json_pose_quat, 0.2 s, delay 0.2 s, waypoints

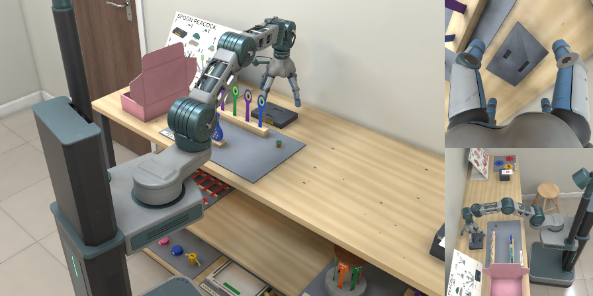R 717 197 101, 3 2 -100, 99 10 4, 160, tips 0 -92 158, 92 0 158, 0 92 158, -92 0 158. Base. Camera -448 -992 973, 50 66 -56, 80 -60 -1
{"arm": {"position": [0.717, 0.197, 0.101], "rotation": [0.004, 0.671, 0.741, 0.021], "gripper": 0.160, "thumb": [0.000, -0.092, 0.158], "index": [0.092, 0.000, 0.158], "middle": [0.000, 0.092, 0.158], "ring": [-0.092, 0.000, 0.158]}, "base": [0.000, 0.000, 0.000]}

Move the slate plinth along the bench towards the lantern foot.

{"arm": {"position": [0.725, 0.206, 0.081], "rotation": [0.001, 0.634, 0.773, 0.000], "thumb": [0.000, -0.093, 0.158], "index": [0.093, 0.000, 0.158], "middle": [0.000, 0.093, 0.158], "ring": [-0.093, 0.000, 0.158]}, "base": [0.000, 0.000, 0.001]}
